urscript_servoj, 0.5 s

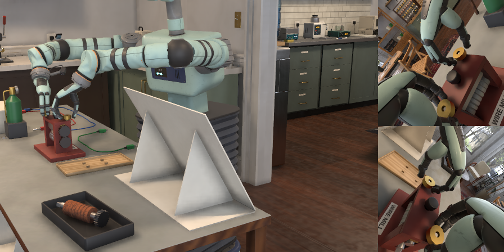R joints 84 55 -66 87 110 -64 10, 586 -107 139, 0 -1 -100, 58 82 -1, 30, tips 11 18 104, 19 61 105, 3 61 105. L joints 99 40 -82 88 89 -63 61, 575 -1 138, 0 0 -100, -83 56 1, 29, tips 14 -18 104, 18 -60 105, 3 -59 105. Torso joints 210. Base. Camera 1456 1317 496, -73 -64 -25, -66 75 0
servoj([1.4699, 0.9640, -1.1572, 1.5143, 1.9239, -1.1092, 0.1793]) # right
rq_move(159) # right
set_thumb([0.011, 0.018, 0.104]) # right
set_index([0.019, 0.061, 0.105]) # right
set_middle([0.003, 0.061, 0.105]) # right
servoj([1.7272, 0.7035, -1.4263, 1.5400, 1.5481, -1.1034, 1.0567]) # left
rq_move(164) # left
set_thumb([0.014, -0.018, 0.104]) # left
set_index([0.018, -0.060, 0.105]) # left
set_middle([0.003, -0.059, 0.105]) # left
set_torso([0.210])
set_base([0.000, 0.000, 0.0000])

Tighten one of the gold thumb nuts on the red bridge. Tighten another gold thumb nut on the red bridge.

servoj([1.5026, 0.6704, -1.0027, 0.9090, 2.5817, -1.8448, -0.7624]) # right
rq_move(158) # right
set_thumb([0.012, 0.018, 0.104]) # right
set_index([0.018, 0.061, 0.105]) # right
servoj([1.9489, 0.4451, -1.6558, 1.3766, 1.7696, -1.7212, 2.3781]) # left
rq_move(160) # left
set_thumb([0.013, -0.018, 0.104]) # left
set_index([0.017, -0.060, 0.105]) # left
set_middle([0.003, -0.061, 0.106]) # left
set_base([0.000, 0.000, -0.0004])
